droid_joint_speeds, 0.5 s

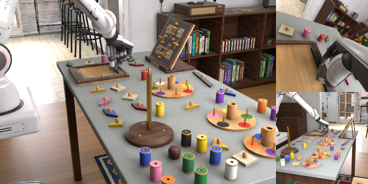R joints -18 20 115 58 21 -87, 605 267 776, 3 4 -100, 73 69 5, 0, tips 25 50 154, 26 78 156, 9 64 89, -15 60 80, -31 59 72. Torso joints 382. Base. Camera 98 -1131 1246, 37 85 -37, 91 -41 -1

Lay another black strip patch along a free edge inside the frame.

[0.00, -0.01, 0.00, -0.03, 0.01, 0.03, 0.97, -0.002, -0.015, 0.002, -0.003, 0.015, 0.002, 0.000, 0.000, 0.000, 0.000, 0.000, 0.000, 0.000, 0.000, 0.000, 0.000, 0.000, 0.000, 0.000]
